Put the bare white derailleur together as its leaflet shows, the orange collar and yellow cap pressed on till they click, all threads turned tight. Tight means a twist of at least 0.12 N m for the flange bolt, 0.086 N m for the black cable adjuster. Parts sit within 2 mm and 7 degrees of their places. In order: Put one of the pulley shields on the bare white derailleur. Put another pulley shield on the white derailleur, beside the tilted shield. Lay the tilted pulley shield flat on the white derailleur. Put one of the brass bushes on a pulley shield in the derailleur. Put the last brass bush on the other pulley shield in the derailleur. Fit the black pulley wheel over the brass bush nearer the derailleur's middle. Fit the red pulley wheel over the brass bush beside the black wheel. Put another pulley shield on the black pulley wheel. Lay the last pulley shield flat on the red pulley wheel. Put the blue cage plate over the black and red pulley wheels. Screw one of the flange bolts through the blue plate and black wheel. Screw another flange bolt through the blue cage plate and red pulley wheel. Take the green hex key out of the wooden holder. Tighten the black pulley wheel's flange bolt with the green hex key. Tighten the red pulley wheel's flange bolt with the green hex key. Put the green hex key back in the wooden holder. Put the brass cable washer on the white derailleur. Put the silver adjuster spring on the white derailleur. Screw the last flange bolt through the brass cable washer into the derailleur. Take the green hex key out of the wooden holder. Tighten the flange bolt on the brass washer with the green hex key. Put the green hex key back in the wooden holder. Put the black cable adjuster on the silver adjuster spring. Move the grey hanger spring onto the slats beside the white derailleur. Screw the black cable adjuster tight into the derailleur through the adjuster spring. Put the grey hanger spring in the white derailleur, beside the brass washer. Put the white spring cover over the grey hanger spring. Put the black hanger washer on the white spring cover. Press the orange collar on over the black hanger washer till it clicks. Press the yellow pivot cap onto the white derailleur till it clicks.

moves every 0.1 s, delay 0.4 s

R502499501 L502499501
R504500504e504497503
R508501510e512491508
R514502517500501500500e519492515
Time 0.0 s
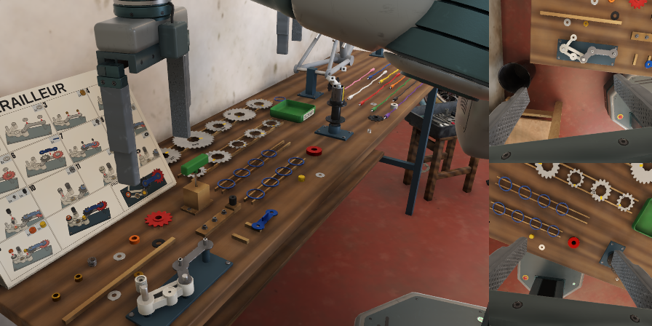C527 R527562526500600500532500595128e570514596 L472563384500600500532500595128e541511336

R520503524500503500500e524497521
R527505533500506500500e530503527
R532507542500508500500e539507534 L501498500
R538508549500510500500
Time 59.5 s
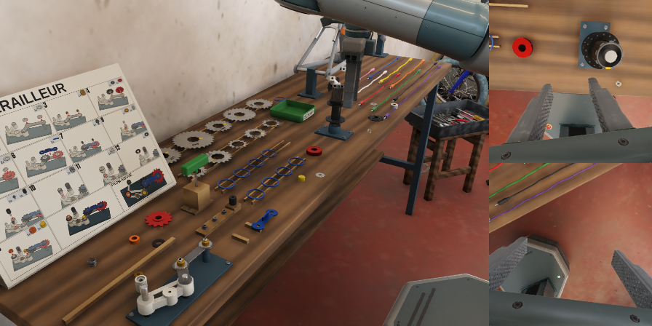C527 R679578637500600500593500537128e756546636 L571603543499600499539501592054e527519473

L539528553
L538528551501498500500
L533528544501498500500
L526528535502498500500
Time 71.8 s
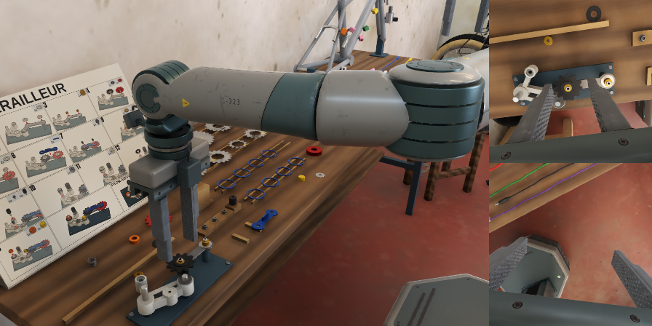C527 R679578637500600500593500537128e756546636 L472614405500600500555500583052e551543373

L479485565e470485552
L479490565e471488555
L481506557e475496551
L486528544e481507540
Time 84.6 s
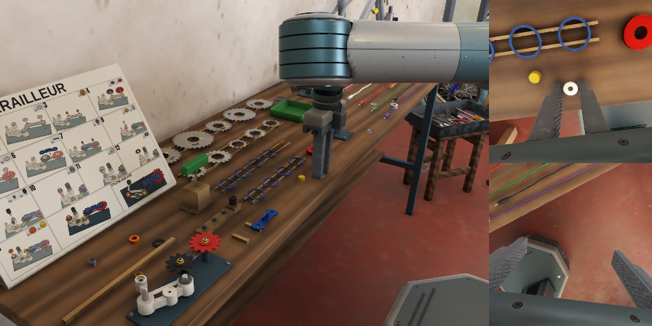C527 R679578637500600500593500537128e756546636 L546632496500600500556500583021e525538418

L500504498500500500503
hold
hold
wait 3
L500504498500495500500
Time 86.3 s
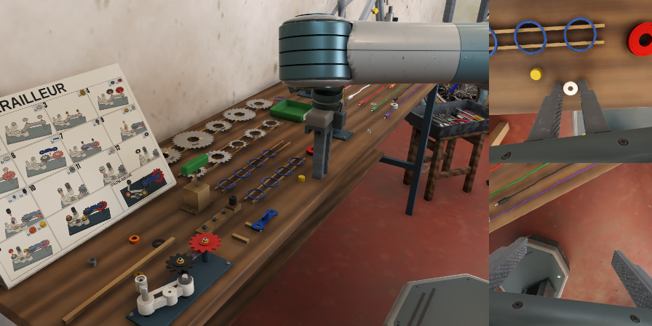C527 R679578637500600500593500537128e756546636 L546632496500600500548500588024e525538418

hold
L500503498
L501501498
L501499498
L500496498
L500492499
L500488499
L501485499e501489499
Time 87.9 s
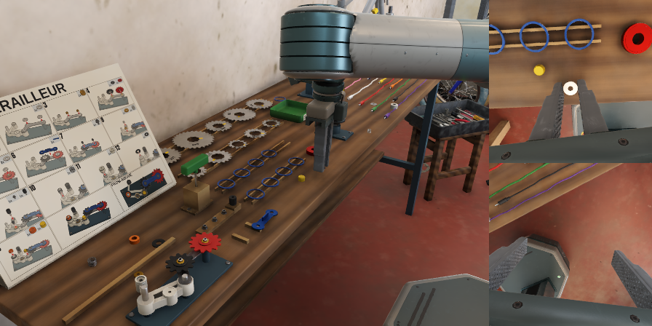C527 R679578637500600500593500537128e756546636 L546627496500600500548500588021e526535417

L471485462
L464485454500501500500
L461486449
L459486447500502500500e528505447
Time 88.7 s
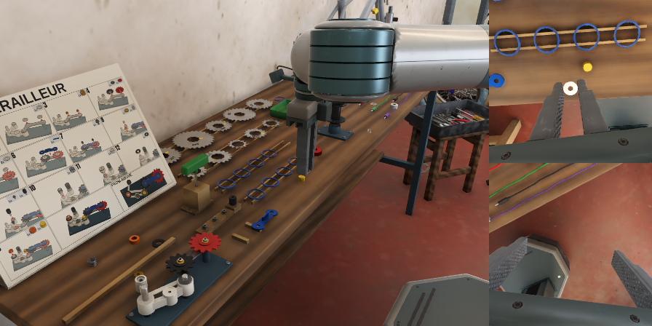C527 R679578637500600500593500537128e756546636 L530620476500600500550499587021e536536393

L458488445
L458490445499501500500
L457492446499502501500
L457495446
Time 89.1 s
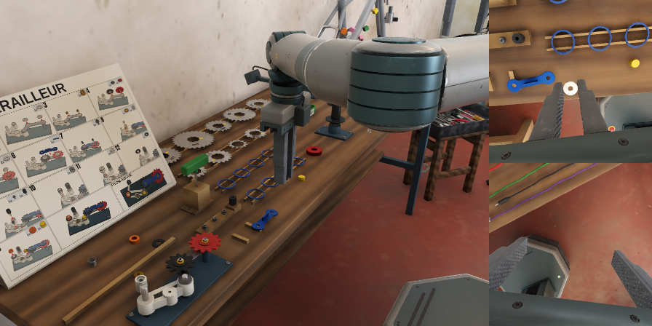C527 R679578637500600500593500537128e756546636 L517615459500600500551500586021e546539379

L457497445499502501500
L457498445
L457499445500501501500
L456499445500501501500
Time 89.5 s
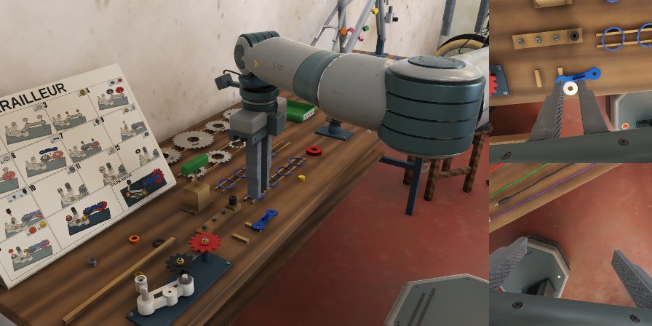C527 R679578637500600500593500537128e756546636 L505613443501600500553499585021e551542373

L457499445499501501500
Re499501501 L458499448499501501500e495495505
L462501452499502501500
L469506461
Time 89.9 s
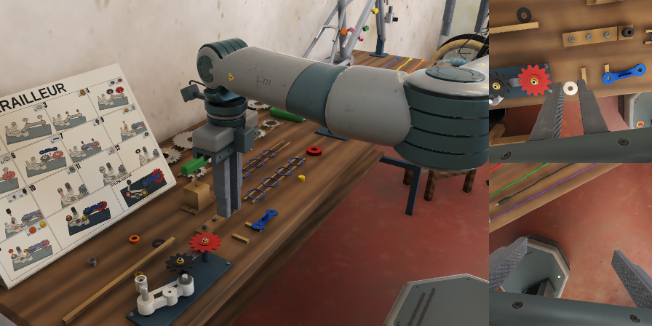C527 R678578637500600500593500537128e756546636 L489612422501600501554499584021e555544369

L477511471
L486512483
L493510492
L498506498
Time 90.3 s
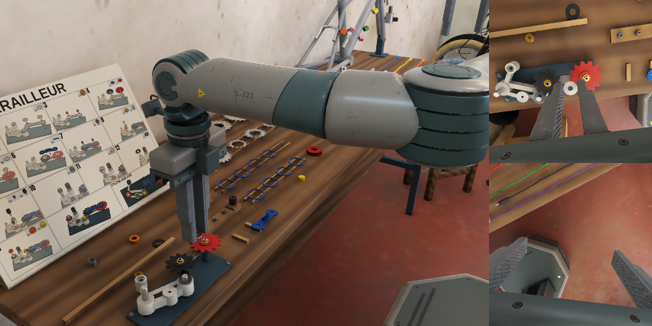C527 R678578637500600500593500537128e756547636 L477613406501600501556499583021e554543370

hold
hold
hold
hold
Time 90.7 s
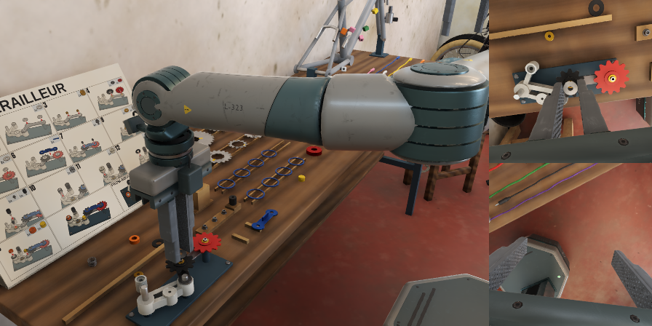C527 R678578637500600500593500537128e756547636 L473617401500600500556500583021e553543371

hold
hold
L501498500
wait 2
L501501500
L501503500
L501505500
L501505500
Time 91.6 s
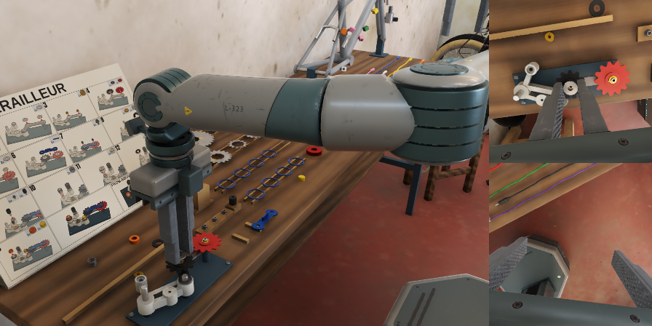C527 R678578637500600500593500537128e756547636 L473617402500600500556500583021e553543371

L501504500
L501503500
hold
hold
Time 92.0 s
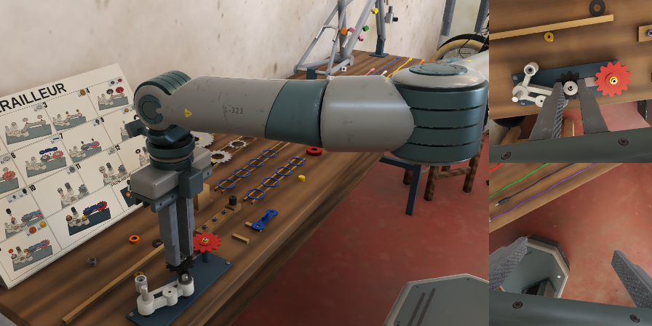C527 R678578637500600500593500537128e756547636 L473618402500600500556500583021e553543371

hold
L501499500500500500506
hold
hold
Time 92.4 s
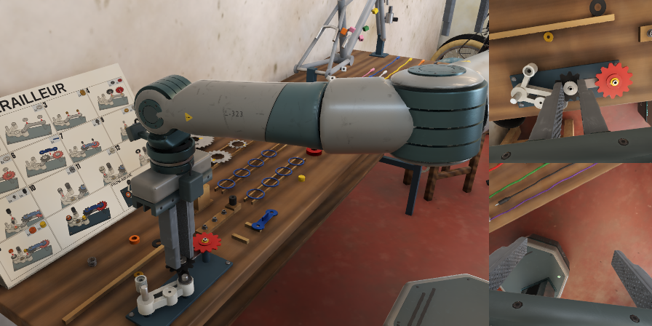C527 R678578637500600500593500537128e756547636 L473620402500600500556500583021e552544372

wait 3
L501497500
L501491500
L501484500
L501479500
L501477500
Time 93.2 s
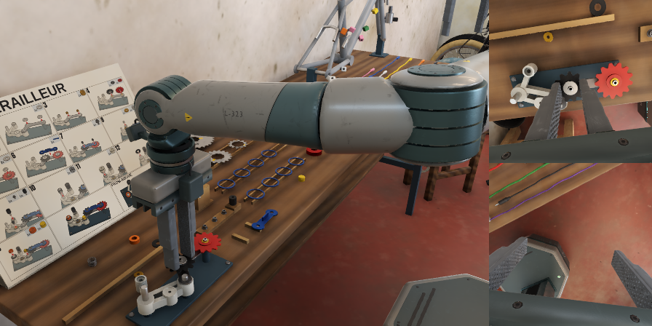C527 R678578637500600500593500537128e756547636 L473620402500600500556500583027e552544372

L501475500
L501475499
L501476500
L501480500
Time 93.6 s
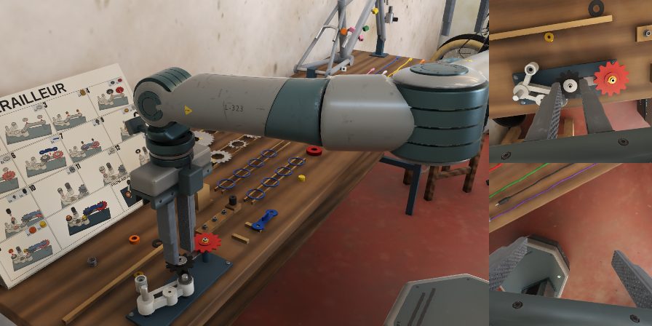C527 R678578637500600500593500537128e756547636 L473616402500600500556500583027e553543371

hold
hold
hold
L501498499
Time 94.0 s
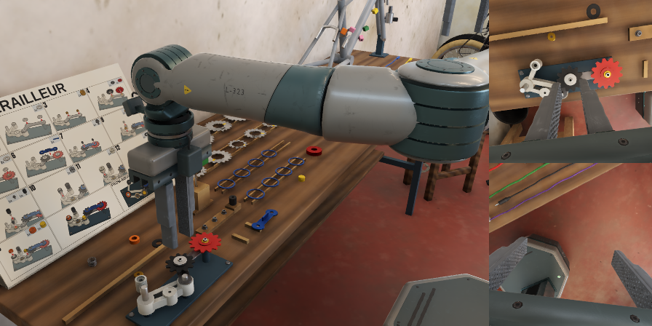C527 R678578637500600500593500537128e756547636 L473608402500600500556500583027e553542371

hold
hold
L501499500
B500499500
B502491500
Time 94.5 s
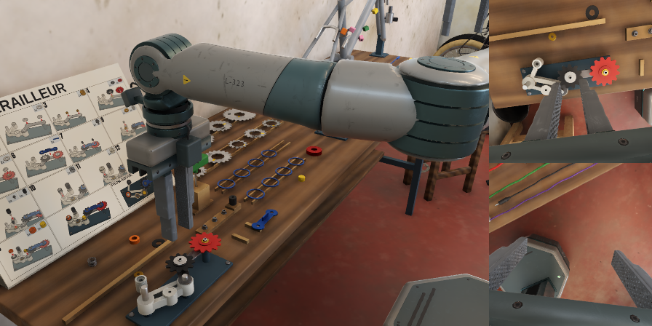C527 R678578637500600500593500537128e756547636 L473605402500600500556500583027e553542371

B506477500
B509461501
B512451501
B512448501
B511453501
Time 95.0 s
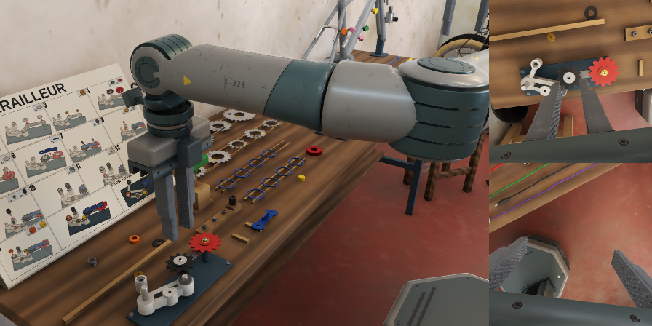C527 R679577639500600501593500537128e757547640 L474606404500600501556499583027e554542375

B508465501
B505481501
hold
hold
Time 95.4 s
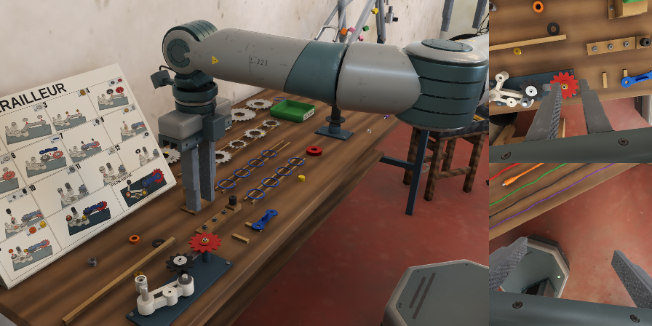C527 R687579662500600500593500537128e764547660 L483605426500600499556501583027e562542395

hold
hold
hold
hold
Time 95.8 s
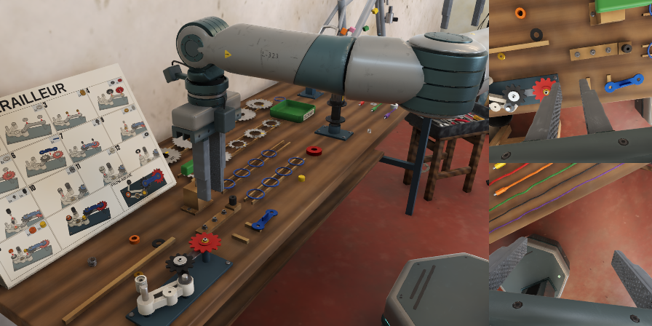C527 R688578665500600500593500537128e765547665 L484605429500600500555500583027e564542399

hold
hold
L508499508
L517499519
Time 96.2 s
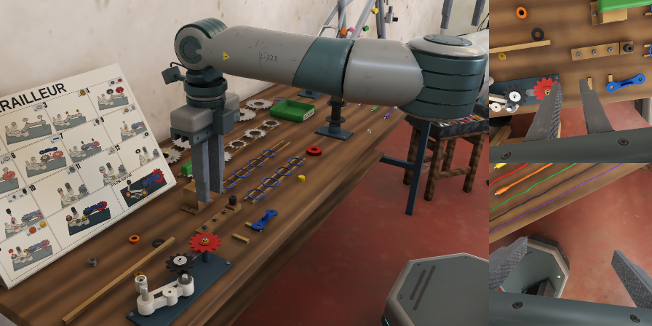C527 R688578665500600500593500537128e765547664 L484605429500600500556500583027e564542399

L528499532
L536500540
L542500546
L546500550
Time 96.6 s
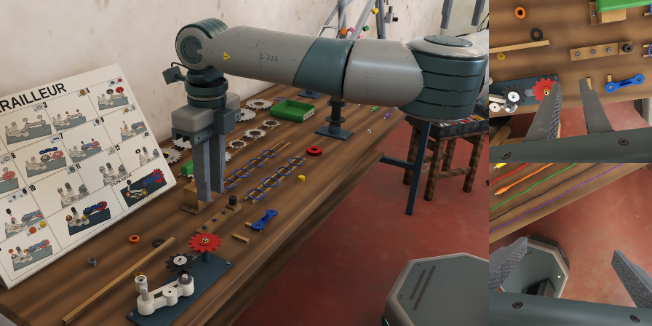C527 R688578665500600500593500537128e765547664 L485605430500600500555500583027e564542399

L548500553
L548501554
L548500554
L548501554
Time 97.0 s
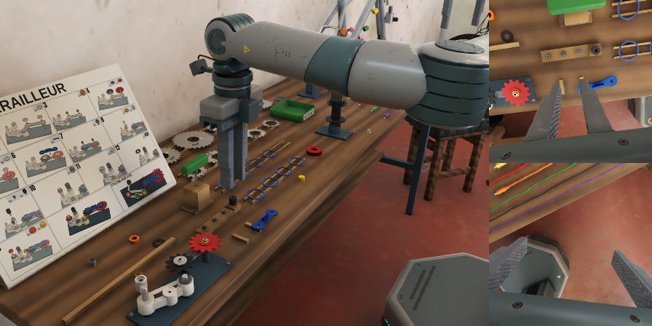C527 R688578665500600500593500537128e765547664 L498606446499600499555501583027e567543396

L548501554e488492513
L548501554e485489516
L548500554
L548500554
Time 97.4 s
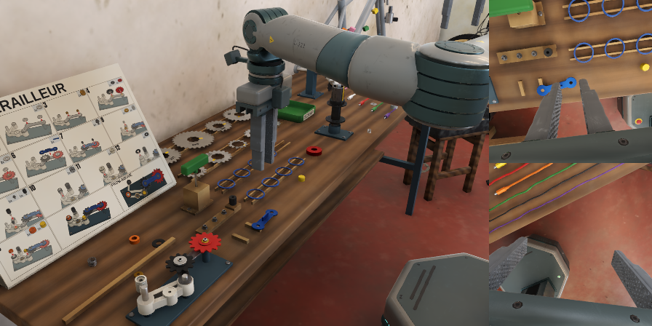C527 R688578665500600500593500537128e765547664 L511606461499600499555501583027e566543396

L548500554
L548500554
L548501554
L548501554e470483548
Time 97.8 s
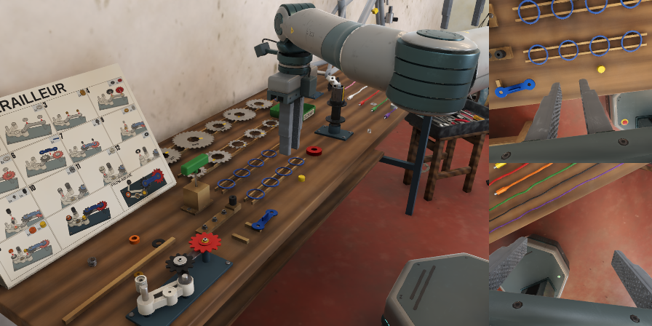C527 R688578665500600500593500537128e765547664 L526606479499600499555501583027e562541401

L548501554e470482553
L548501554e470482559
L548502554e471485564
L548504554e473486570
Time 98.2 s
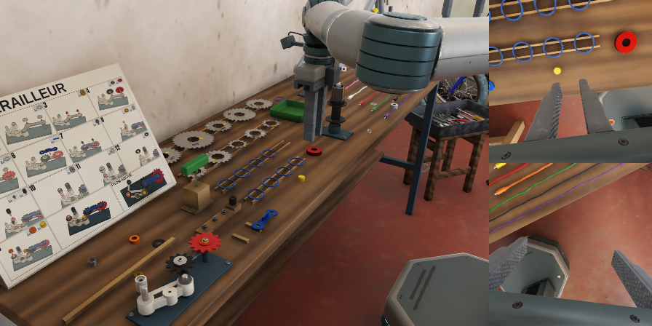C527 R688578665500600500593500537128e765547664 L543607500499600499555501583027e550535416

L548506553e476489574
L547507553e480491578
L546508554e484493581
L546508555e489495585
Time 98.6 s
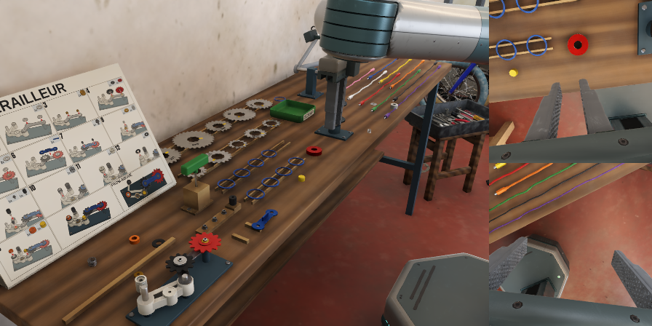C527 R688578665500600500593500537128e765546664 L556607516499600499555501583027e543531430

L543508556e495498587
L540508558e500500585
L535509560e505502582
L532509562
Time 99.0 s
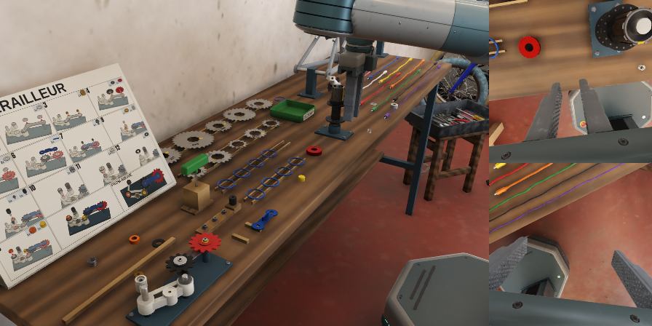C527 R688578665500600500593500537128e765547664 L572610536499600499555501583027e534527463

L529508563
L528508564
L527508564
L527508564
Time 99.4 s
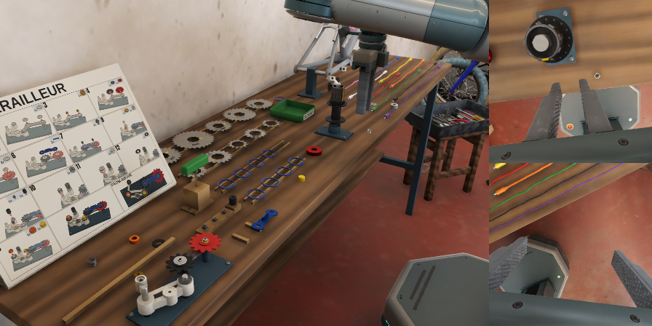C527 R689578665500600500593500537128e765547664 L584613556500600499555501583027e534526491

L527508564e528509565
L527508564e529509560
L527508565e533509559
L526509564
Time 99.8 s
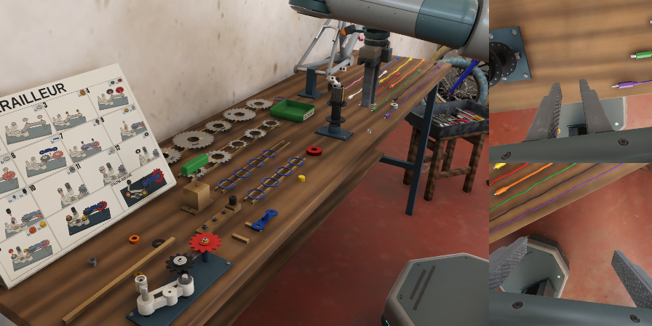C527 R689578665500600500593500537128e765547664 L593616578500600499555501583027e540529515

L525509562
L523509557
L519512547
L514515534
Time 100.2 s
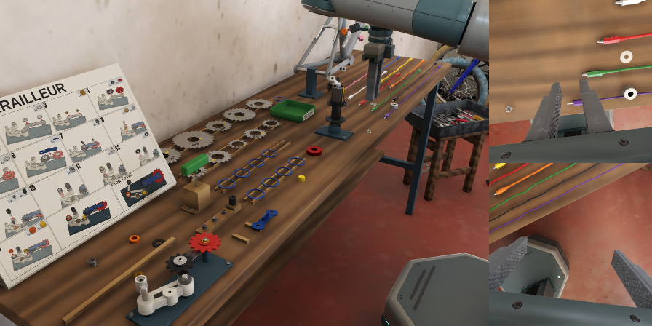C527 R689578665500600500593500537128e765547664 L601619599500600499555501583027e550532535

L508515520
L503512509
L500507502
L499503500
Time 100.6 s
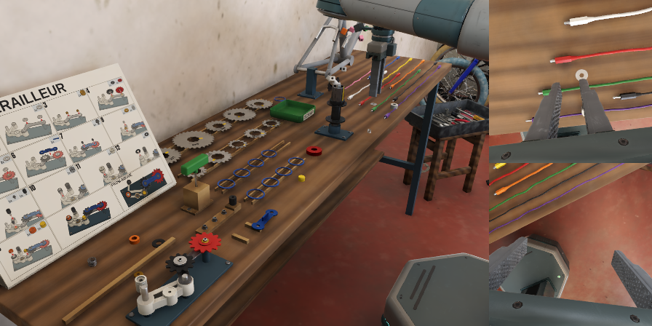C527 R689578665500600500593500537128e765547664 L608623617500600499555501583027e560537549

hold
hold
hold
hold
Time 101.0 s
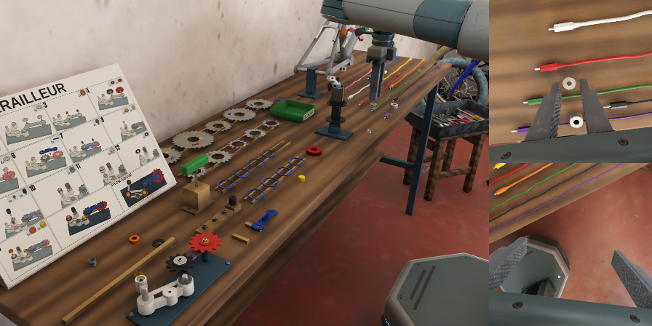C527 R688578665500600500593500537128e765547664 L609627619500600500556500583027e562540551

hold
L500499497
L499499497
hold
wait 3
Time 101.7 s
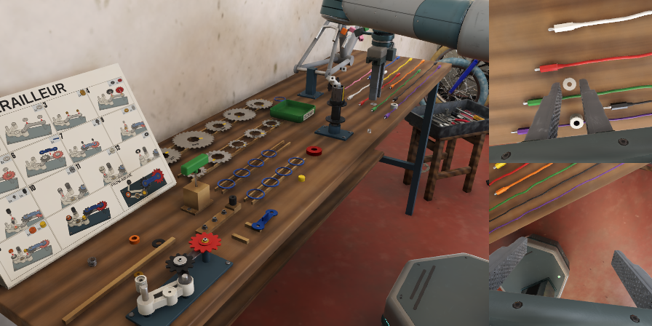C527 R689578665500600500593500537128e765547664 L609627619500600500555500583027e562540550

L501504498
L501510498500501500500e501504501
L501513498
L500512499
L500510499
L500508499
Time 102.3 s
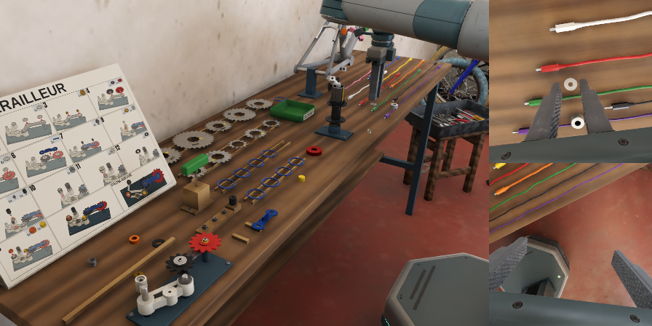C527 R689578665500600500593500537128e765547664 L608627619500600500555500583027e561540550

L500505499
L500503499
L500503499500500500503
hold
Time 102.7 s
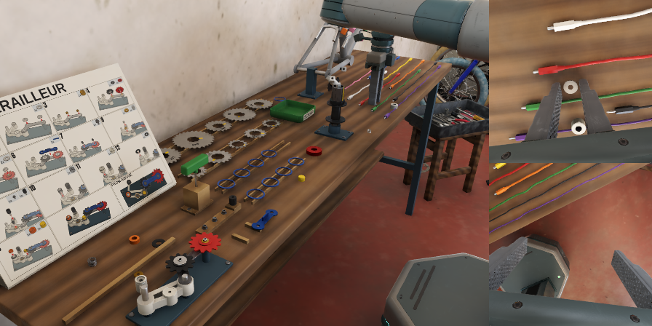C527 R689578665500600500593500537128e765546664 L609632618500600500556500583027e562543551

L500503499500500500490
hold
L500503498
hold
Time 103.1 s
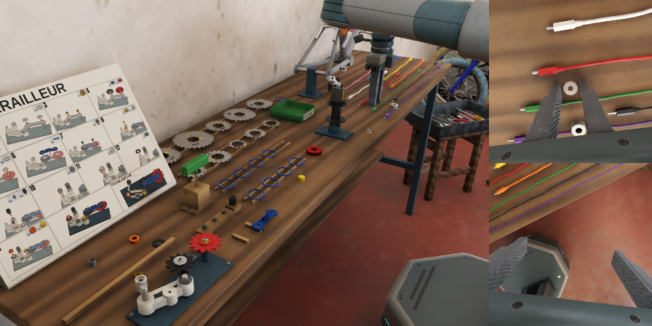C527 R689578665500600500593500537128e765546664 L609632619500600500556500583029e562543551

hold
hold
L500504498500500500503
hold
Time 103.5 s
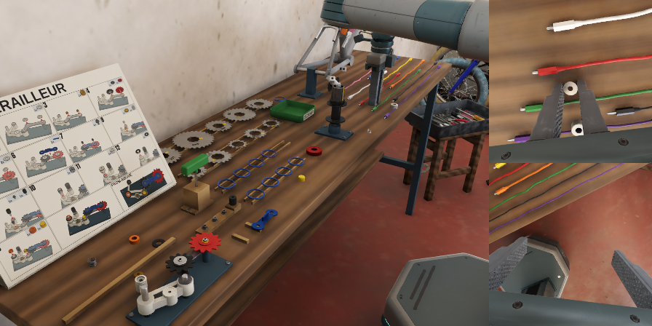C527 R689578665500600500593500537128e765546664 L609632619500600500556500583021e562543551

hold
hold
hold
hold
L500503498500500500496
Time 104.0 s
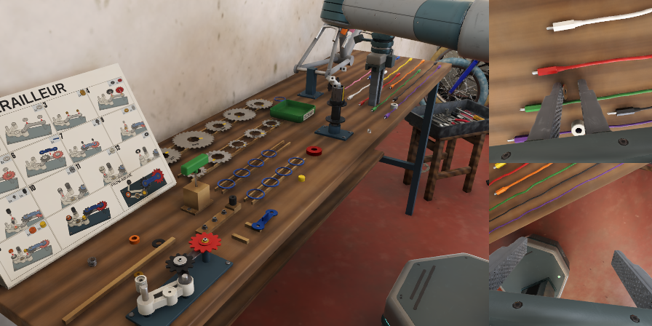C527 R689578665500600500593500537128e765546664 L609632619500600500556500583024e562543551

hold
hold
hold
hold
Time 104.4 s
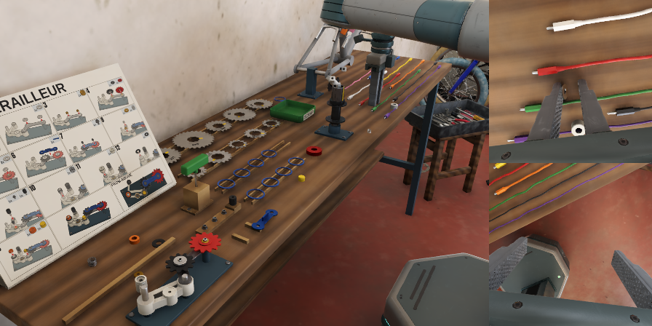C527 R689578665500600500593500537128e765546664 L609632619500600500556500583020e562543551

hold
L500503499500500500505
hold
hold
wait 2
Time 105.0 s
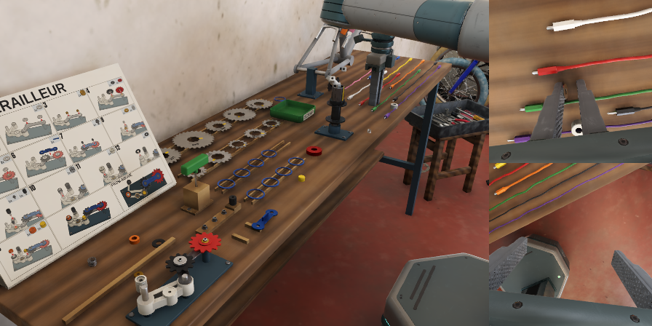C527 R689578665500600500593500537128e765546664 L609632618500600500556500583024e562543551

hold
L500503499500495500500
L500503499500490500495
hold
L499503499500494500500
hold
L499503498500499500505
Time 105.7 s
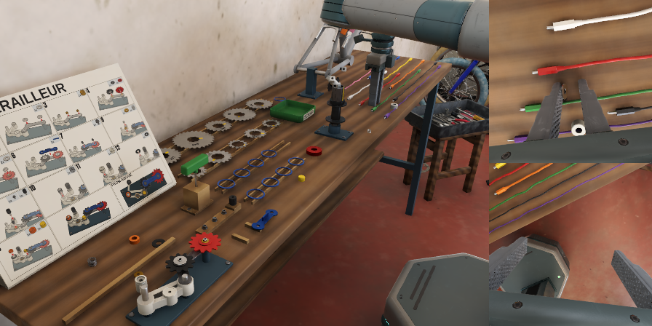C527 R689578665500600500593500537128e765546664 L609632618500600500556500583025e562543551

hold
hold
hold
L500503499500494500500
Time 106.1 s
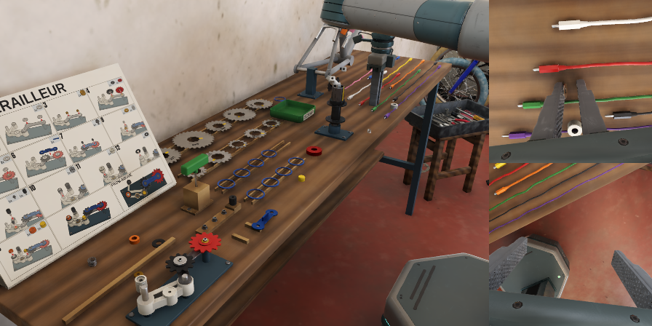C527 R689578665500600500593500537128e765546664 L609632618500600500549500587022e562543551

L500503499500490500495
hold
L500503499500494500500
hold
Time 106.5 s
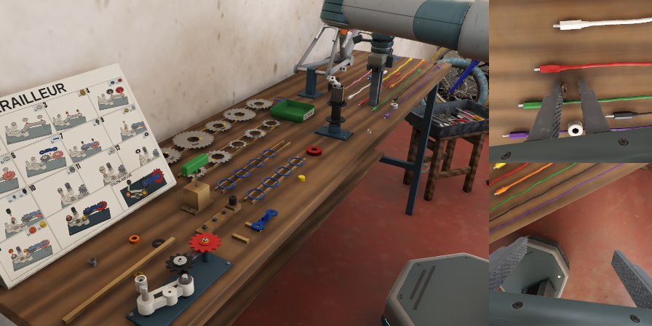C527 R689578665500600500593500537128e765546664 L609632618500600500549500587024e562543551

hold
hold
L500503499500500500505
hold
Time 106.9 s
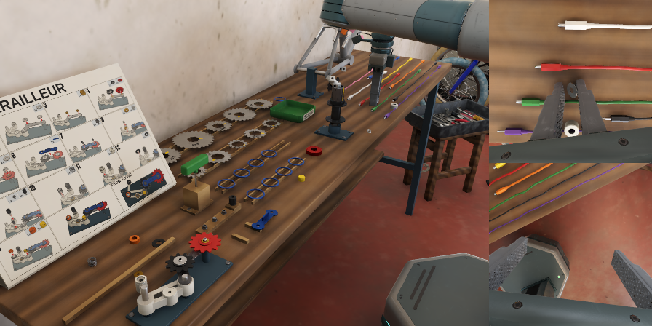C527 R689578665500600500593500537128e765546664 L609632619500600500541500591019e562543551

hold
hold
hold
hold
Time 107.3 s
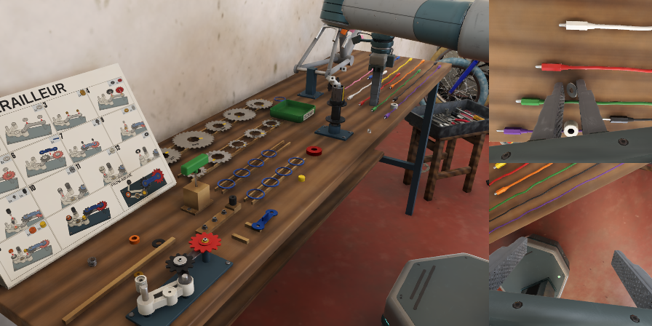C527 R689578665500600500593500537128e765546664 L609632619500600500540500592024e562543551

L500503498500500500497
hold
L500502498
L500501499
L500500499
L500498499
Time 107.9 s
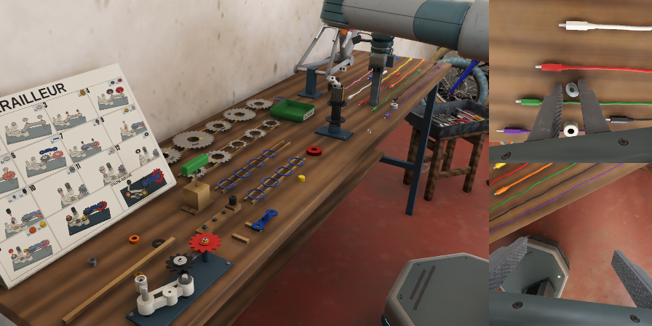C527 R689578665500600500593500537128e765546664 L609632618500600500540500592021e562543551

L500495499
L500491499
L500487499
L500484499
L501486499
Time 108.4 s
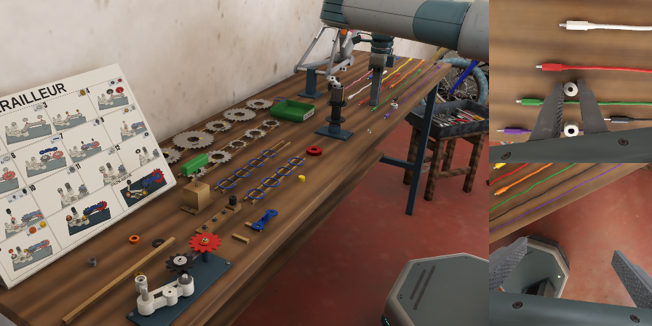C527 R688578665500600500593500537128e765546664 L609632618500600500540500592021e562543551

hold
hold
L500498498
hold
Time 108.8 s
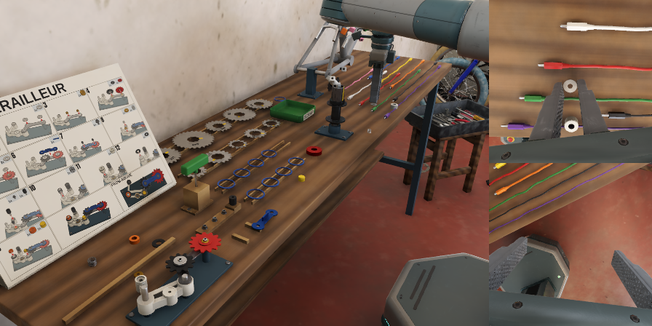C527 R689578665500600500593500537128e765546664 L608628618500600500540500592021e561541550

hold
L500500498500510500508e502499502
L500502498500518500500
L500506498500518500500
L500509498
L500510499
